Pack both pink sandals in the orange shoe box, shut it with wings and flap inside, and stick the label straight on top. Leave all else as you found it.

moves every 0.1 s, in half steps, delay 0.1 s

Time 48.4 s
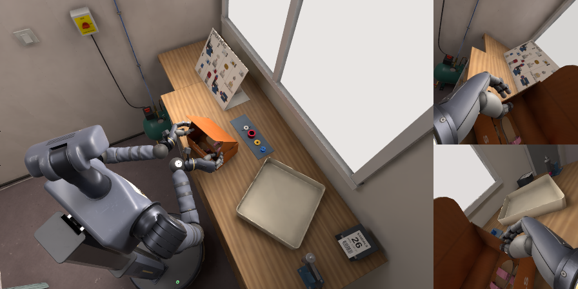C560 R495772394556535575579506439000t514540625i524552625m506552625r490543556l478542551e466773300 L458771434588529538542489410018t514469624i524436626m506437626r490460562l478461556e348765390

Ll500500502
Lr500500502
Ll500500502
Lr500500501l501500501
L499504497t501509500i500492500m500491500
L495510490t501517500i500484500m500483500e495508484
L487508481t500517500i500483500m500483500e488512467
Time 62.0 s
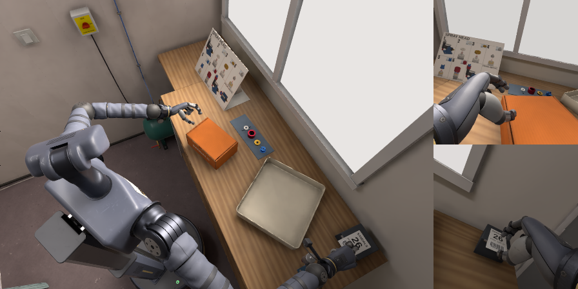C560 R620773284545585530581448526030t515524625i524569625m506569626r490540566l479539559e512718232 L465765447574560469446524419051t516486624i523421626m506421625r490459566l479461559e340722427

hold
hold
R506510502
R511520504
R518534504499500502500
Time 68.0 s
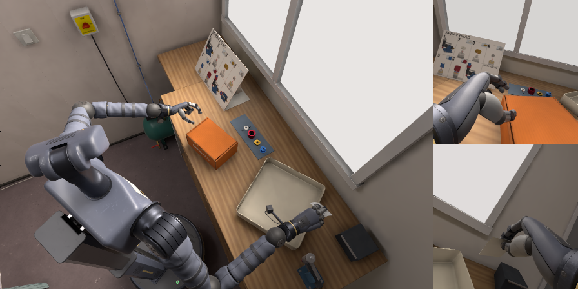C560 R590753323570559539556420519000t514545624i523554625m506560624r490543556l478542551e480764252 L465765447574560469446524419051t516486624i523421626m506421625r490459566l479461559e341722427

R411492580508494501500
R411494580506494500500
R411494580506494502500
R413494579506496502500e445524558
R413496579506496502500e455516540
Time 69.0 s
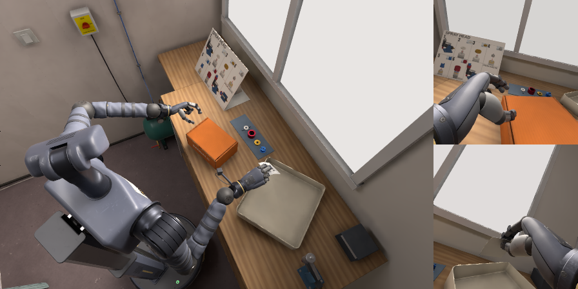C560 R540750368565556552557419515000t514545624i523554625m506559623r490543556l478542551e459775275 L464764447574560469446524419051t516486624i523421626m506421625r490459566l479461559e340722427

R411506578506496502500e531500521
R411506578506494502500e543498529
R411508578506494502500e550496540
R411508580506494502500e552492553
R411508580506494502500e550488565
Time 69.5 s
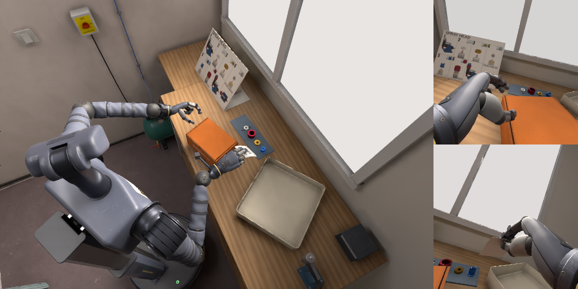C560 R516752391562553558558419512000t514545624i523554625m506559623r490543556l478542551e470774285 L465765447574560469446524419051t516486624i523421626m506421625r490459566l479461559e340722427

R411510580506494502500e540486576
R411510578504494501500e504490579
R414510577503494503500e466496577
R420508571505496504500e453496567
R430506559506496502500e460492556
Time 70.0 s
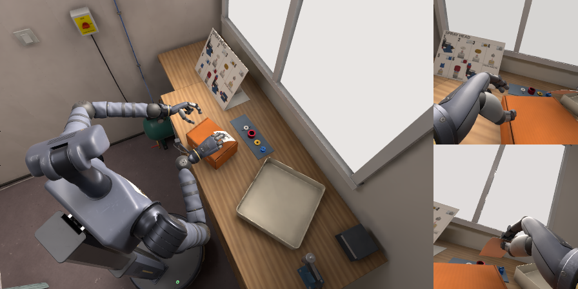C560 R492754413559551563558420511000t514545624i523554625m506559623r490543556l478542551e468772306 L465765447574560469446524419051t516486624i523421626m506421625r490459566l479461559e340722427

R451506541e486490542
R473504525e507490530
R490502511e510492516
R497502503
hold
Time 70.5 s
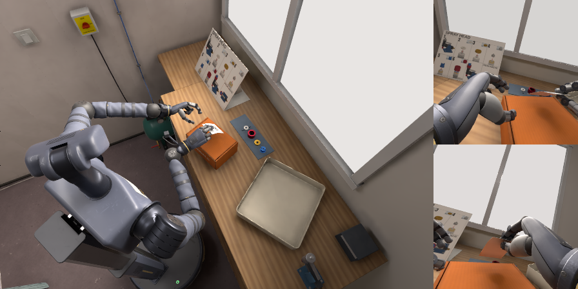C560 R482755421558550565559420510000t514545624i523554625m506559623r490543556l478542551e467769313 L465765447574560469446524419051t516486624i523421626m506421625r490459566l479461559e341722427

R498500499500498500500
hold
L503500499t499496500i500505499m500504500
R501510498 L511500493t499488500i500512499m500511500
R499522496499498497500 L520500483m500511500
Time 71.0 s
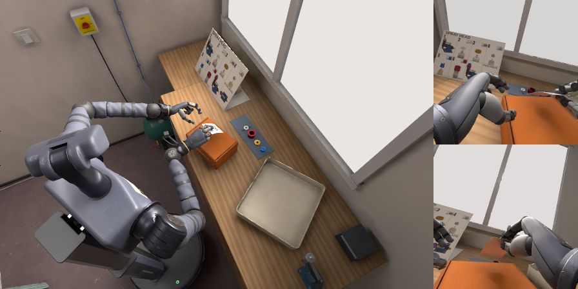C560 R482756421557550565559420510000t514545624i523554625m506559623r490543556l478542551e467770312 L465765447574560469446524419046t515484624i523424625m506423625r490459566l479461559e341723427

R496538492497496497500 L537500472t500496500i500502500m500501500r500500499
R491550489497494497500 L552500462i500501500m500502500r500501500
R486554485 L561498457t501499500
R485550482 L562500453t501490498i500505499m500507498r500500498l500500498e549528497
R486544485 L559502456t500499500i500499500m501500500r499500500l500501500
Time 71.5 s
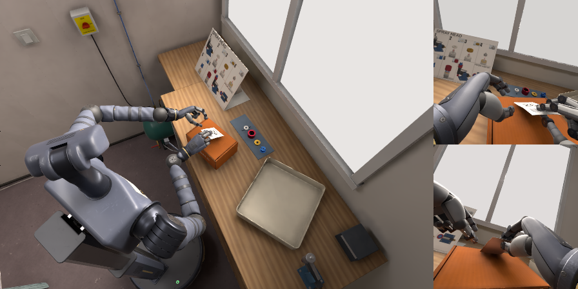C560 R480768418556550566556419514000t514545624i523554625m506559623r490543556l478542551e467771307 L477765438574560469446524419029t515476624i523431625m506432625r490460566l479461559e351730426

R489538488 L553506461t500494499i500503500m500503500r500500499l500500499
R494524494 L537516470t500502501i500500501m500499501r500500501l500500501
R497514497 L521526480t500496500i500502500m500502500r500499500
R498506499 L508524490t500503501i500499500m500499500r500500501
R498502499 L499520496
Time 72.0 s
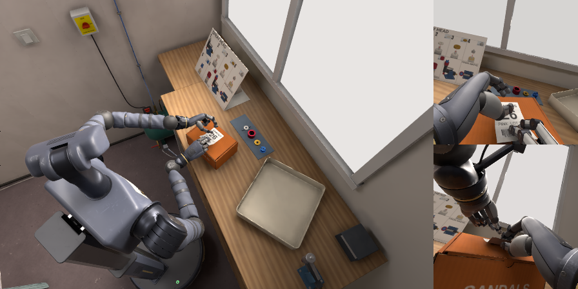C560 R478775416556550566556419514000t514545624i523554625m506559623r490543556l478542551e466772305 L488769429574560469446524419022t515471624i523434625m506434625r490460566l479461559e360738422

L498510499
hold
hold
L501508498
L499516496
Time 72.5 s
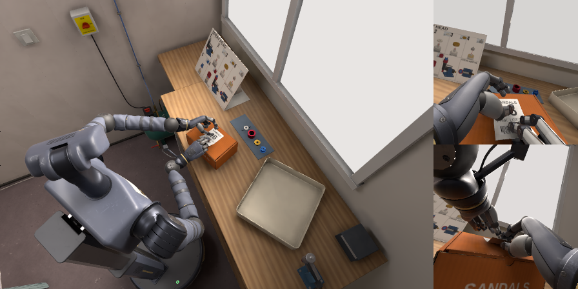C560 R477775416556550566556419514000t514545624i523554625m506559623r490543556l478542551e466772305 L488771429574560469446524419026t515474624i523433625m506433625r490460566l479461559e360739421

L499524496
L499528497
L499526497
L499524497t497502500
L498522499
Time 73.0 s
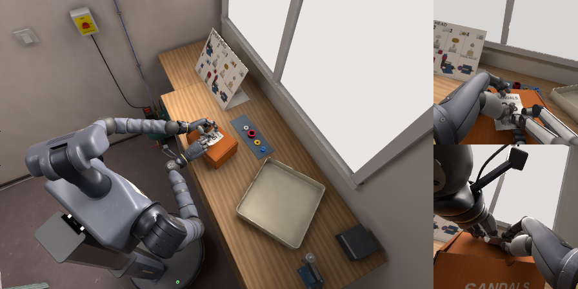C560 R477775416556550566557419514000t514544624i523554625m506559623r490543556l478542551e466772305 L488776428574560469446524419023t520471624i523433625m506433625r490460566l479461559e360743419

L500520500499500502500t493504501m500500501
L500520500t492506501
Lt490506501
Lt489507501
Lt488507501m499499501
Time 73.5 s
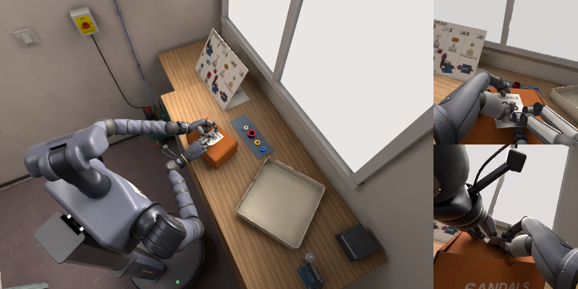C560 R477775416556550566556419514000t514544624i523554625m506559623r490543556l478542551e466772305 L488777428574559468446525419022t520470624i523433625m507433625r490460566l479461559e360744418

Rt502506498i500496499m500498499 Lt487508500
Rt501502500i500499500m500499500 Lt486508500
Rt500499500i500501500m500501500 Lt485509500
Rt500498500i500502500m500502500 Lt485509500
Rt500499499i500503500m500503500 Lt484510500
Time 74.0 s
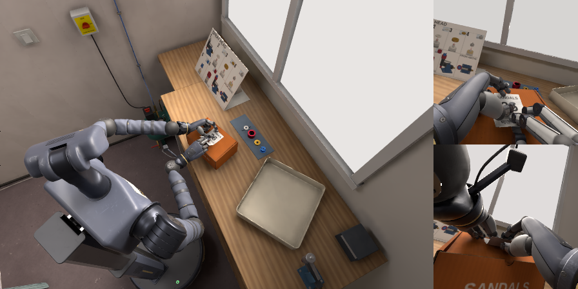C560 R477775416556550566556419514001t514541625i524554625m506559623r490543556l478542551e466772305 L488776428574559468446525419023t519471624i523433625m506433625r490460566l479461559e360744418

Rm500499500
Rt501502499m500497500 L497522501t484510500m499499501
Rt501503499m500495500 Lt483511500
Rt502504499m500495500
R497498497 Lt482512500m500499501
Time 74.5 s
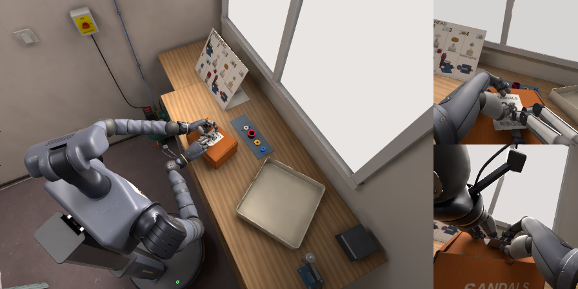C560 R477775416556550566556419514003t513539625i524557625m506557623r490543556l478542551e466772305 L488776428575559468446525419024t518471624i523433625m506433625r490460566l479461559e360743418

R492494493t502504499
R483490486t502505498 Lt481512500
R477484480t502507498 Lm500498501
R467478472t502509497 L496524499t480511499
R462474469t502511497e494504481 Lm500500499
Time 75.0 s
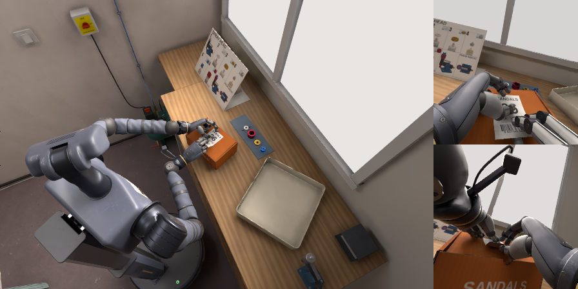C560 R475774413556550566556419514006t513535625i524557625m506555623r490543556l478542551e465773303 L488776428574558467446524419028t518476625i523433625m506432626r490460566l479461559e360743419

R466478470500498500500 Lt479507498
R471480478t505514496 Lt479500497m500501499
R479482487t506517495 Lt478494497
Rt507518494 Lt478487497
R487488496t508519494 Lt478484497
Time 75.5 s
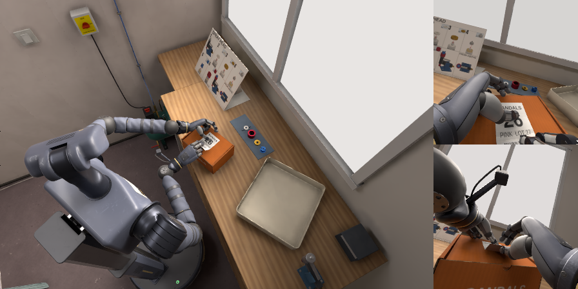C560 R470771408556550566556418514006t511535626i524557625m506555623r490543556l478542551e464773300 L487776428574558466445522419043t519490625i523433625m506432625r490460566l479461559e360741420

Rt508519493 Lt477481496
Rt508518493 Lt478479495
Rt508518493 Lt478477495
Lt478475494
Rm500499499 Lt479474493
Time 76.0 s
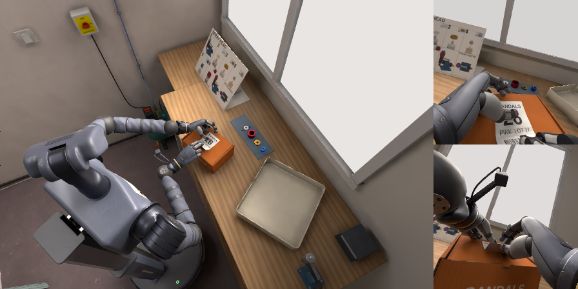C560 R469771408556550566556418514000t515544623i524557625m506555624r490543556l478542551e464773300 L487776427573559465445521419039t519486626i523433625m506432625r490460566l479461559e359741420

Rt499492501i500502499m500502500r500499502l500499501 Lt480473493
R510506508t497481503i500506499m500509501r500498506l500499503 Lt482479493
R511506510t497480504i500506500r500499505l500499503
R510506509m500507501r500499503l501498506 Lt484490495m501505499
R510506509m500503501r500500502 Lt484495496
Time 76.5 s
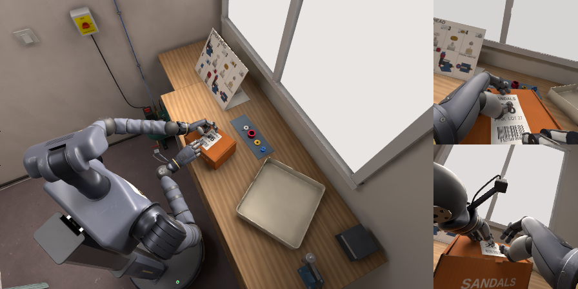C560 R469770408556550566556418514017t515532624i524564625m506563624r490541561l478541554e464773300 L487776427574559467445523420020t514464622i523433625m506425627r490460566l479461559e360743419

R510506509r500500502l500500503 Lt485498497m500511497
R510506509r500500502l500500502 Lt485500498m499512497
R510506509r500500502 Lt486501498m499513496
R508504509r500500502 Lt486503499m499514495
Lt486504500m499515495
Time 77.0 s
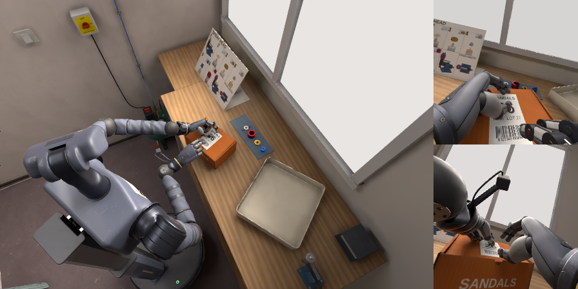C560 R471771409556550566556418514022t515529625i524565626m506565625r490541564l478539559e464773301 L488776427574559468446524420021t513465622i523433625m507427627r490460566l479461559e360743419

Rr500499501 Lt487506500m499515494
Rr500499501 Lt488507500m499516494
Lt488508500
Lt488508501m499516494
Lt488509501m499516493
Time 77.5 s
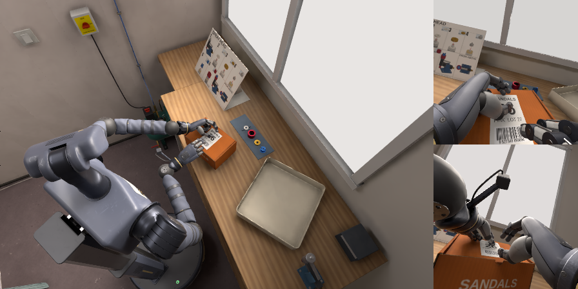C560 R471771410556550566556418514022t515528625i524565626m506565625r490540566l478539559e464773301 L488776428574559468446524420022t514468623i523433625m507429626r490460566l479461559e360743419

R503502503 Lt488510501m499517493
Lt488511501
R503502503 Lt488511501m498517492
Lt488512501m498517492
Lt488512501m498517492
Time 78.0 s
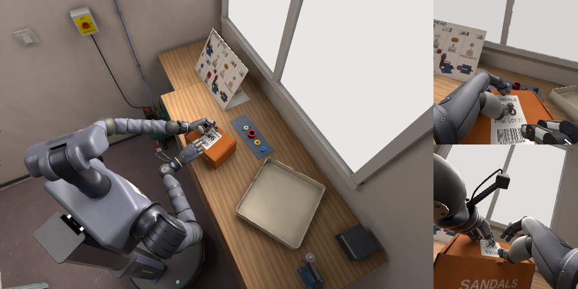C560 R471771410556550566556419514022t515528625i524565626m506565625r490540566l478539559e465773301 L488776429574559468446524420022t516470624i523433625m506434625r490460566l479461559e360743419

Lt488514501m500501500
R503500497t500493500i500507500m500507500 L499520497t487516501m500495502
R504494489t500486500i500515500m500514500 L500516500t487518501m501492503
R505488478 L500506500t488519501m501491504
R507482466 L499494497t488519501m501492504
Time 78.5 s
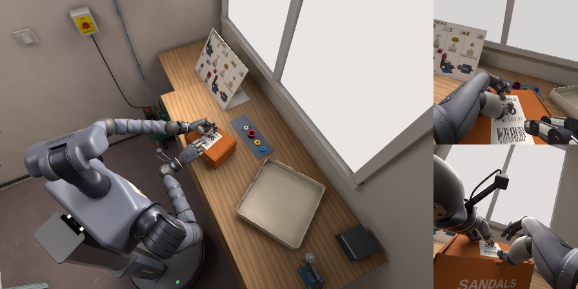C560 R471770408556550566556419514041t515519625i524575626m506575625r490540566l478539559e465773298 L488776429574559468446524419018t515469624i523433625m506440621r490460566l479461559e360743419

R507478460 L494482494t489518500m500494503
R505476458 L485474487t492513500
R505476458 L478472478t496506500e475488506
R505476458 L470480471500498500500t506492500e467496498
R505476458 L466496468t510487500
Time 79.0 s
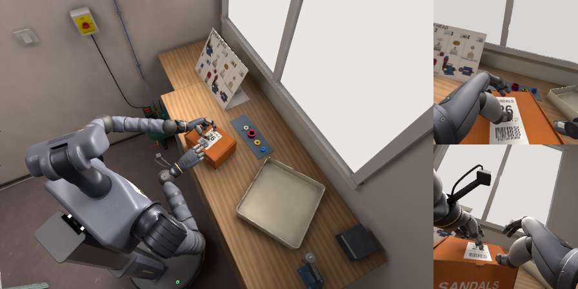C560 R473764397555550566556419515050t515515625i524580626m506579625r490540566l478539559e468774288 L484770425574560469446524419040t505487625i523433625m506433625r490460566l479461559e355740420

R505474458 L466510468500496500500
R506480462 L473522472t505494499
R506484470 L486530485
R504490482 L497534495t501499500
R502496492 L500530500
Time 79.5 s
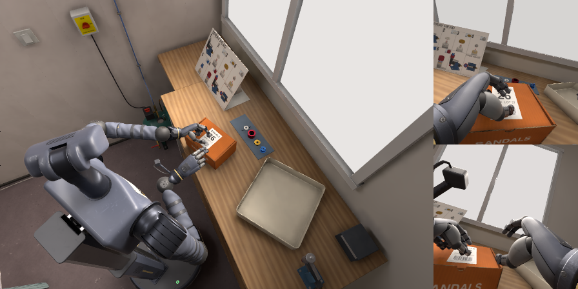C560 R474758387556550566556419514050t515515625i524580626m506579625r490540566l478539559e470773281 L477775419574560470448524418027t515474624i523433625m506433625r490460566l479461559e349746414

L500524500
L500520500t497501500
L500522500t497499500i500501500m500501500
Lt497495499i500503499m499504499r500499498l500500499
Lt497491498i500505499m499506499r500500497l501500497
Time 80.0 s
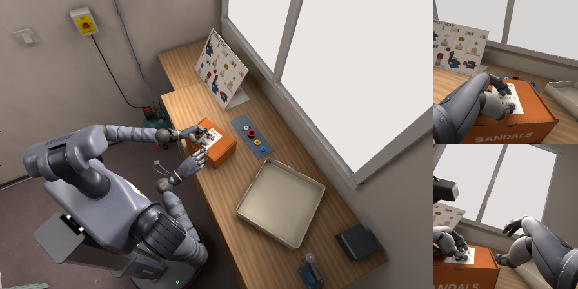C560 R474757386556550566556418514050t515515625i524580626m506579625r490540566l478539559e470773281 L477777419575559470448525418024t519471624i523433625m507431625r490460566l479461559e349748413

Lr500500497
Lt498496499r500500497l501499497
L500520500t499503501i500499501m499503500r500500497
L500522500t499505501r500500497l500500498
L500524500t499506502i500498501m499502501r500499498l500500498
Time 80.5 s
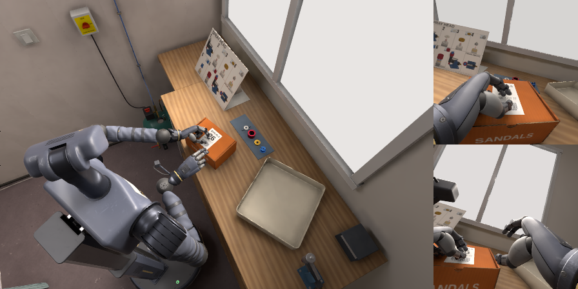C560 R474757386556550566556418514050t515515625i524580626m506579625r490540566l478539559e470773281 L478777419575559471448526418014t517464622i524436625m508433624r490460561l479460555e349748413

L500526500t498507502i500498500m499501501l500500499
L501528498r499499501l500500501
L501528498r499500502l500500502
Lt497507501i500499500r500500502
Lm498501501r500500502l500500502
Lr500500502
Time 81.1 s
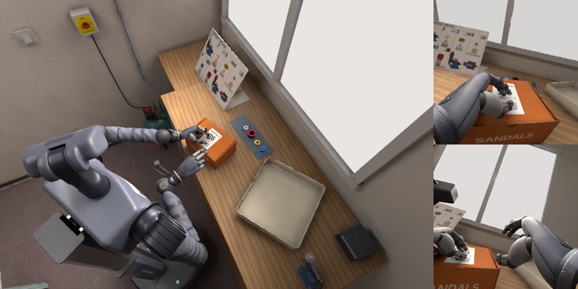C560 R474757386556550566556418514050t515515625i524580626m506579625r490540566l478539559e470773281 L477777419576559471449526418017t518465622i524434625m508432624r490459562l479460556e349749412

L500528500499500504500t497507502l500501502
L501528498505500504500r500500501
L501528498510500501500r500500501
L501528498513500500500
L503528499510498501500
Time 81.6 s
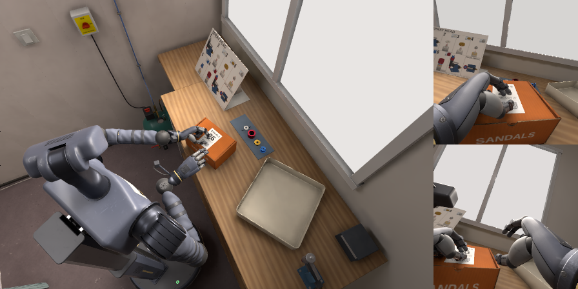C560 R474757386556550566556418514050t515515625i524580626m506579625r490540566l478539559e470773281 L477778418577559476449534421017t520465622i524434625m507432625r490459564l478461558e348752409

L504526501505498504500
hold
hold
L503524503
L503518503e503494509
L503508503e501488515
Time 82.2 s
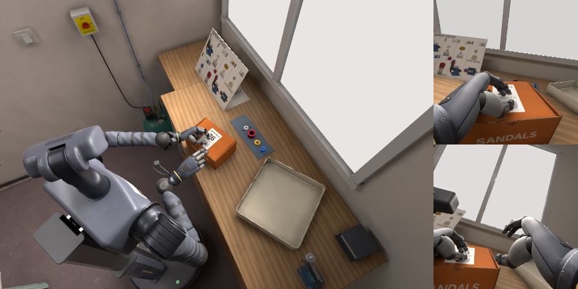C560 R474757386556550566556418514050t515515625i524580626m506579625r490540566l478539559e470774281 L477778418577559478449536422017t521465622i524434625m507432625r490459564l478461558e348752408

L501494503e501486515
L499470504e497478522
L494448506t495507501i500499500m500499500r500500502l500500502e493466529
L480436517m500499500e481454534
L474448521t500502500
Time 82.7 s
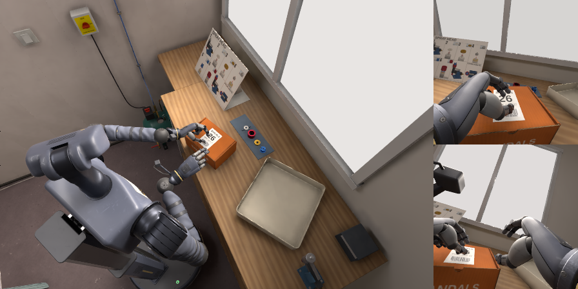C560 R475757386556550566556419514050t515515625i524580626m506579625r490540566l478539559e470774281 L475768421576561478449535421025t515473624i524433625m506433625r490459566l478461560e346745415

L486476512
L497496503
hold
Lt500502500i500498500m500498500
L495496503t500510500i500489500m500490500
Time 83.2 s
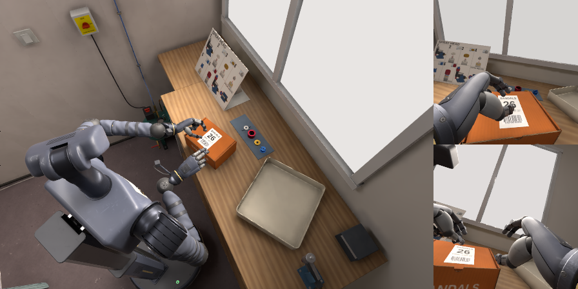C560 R475758386556550566556419514050t515515625i524580626m506579625r490540566l478539559e470774281 L473765422576561478449535421027t515474624i524432625m506432625r490459566l478461560e344742417

L489492509t500511500i500488500m500489500
L477484518t500509500
R500500500 L466476527i500497500
L457470536
L448464542
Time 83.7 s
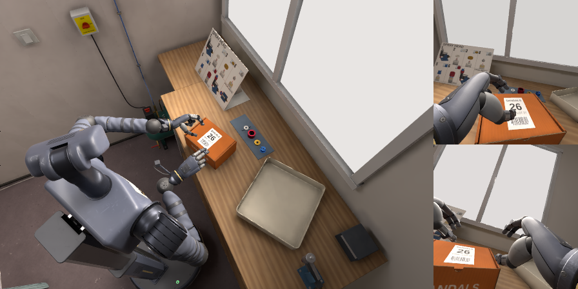C560 R475758386556550566556419514050t515515625i524580626m506579625r490540566l478539559e470774281 L466760428576561478449535421050t515486624i524421625m506421625r490459566l478461560e337735419

L449464540
L455468536
L468476527
L479486518
L489494509
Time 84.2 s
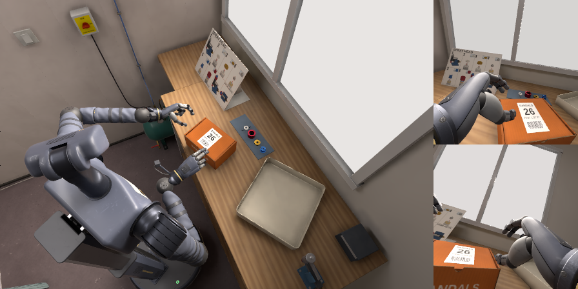C560 R474758386556550566556419514050t515515625i524580626m506579625r490540566l478539559e470774281 L455752437576561478449535421050t515486624i524421625m506421625r490459566l478461560e327724420

hold
hold
hold
hold
hold
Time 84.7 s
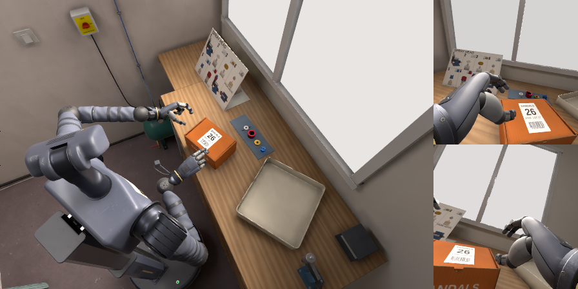C560 R475758386556550566556419514050t515515625i524580626m506579625r490540566l478539559e470774281 L455752437576561478449535421050t515486624i524421625m506421625r490459566l478461560e327723420

hold
hold
hold
hold
hold
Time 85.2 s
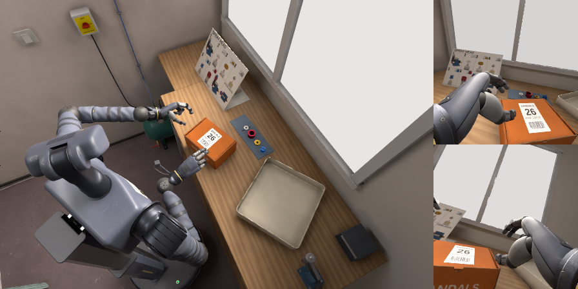C560 R475758386556550566556419514050t515515625i524580626m506579625r490540566l478539559e470774281 L455752437576561478449535421050t515486624i524421625m506421625r490459566l478461560e327723420

done
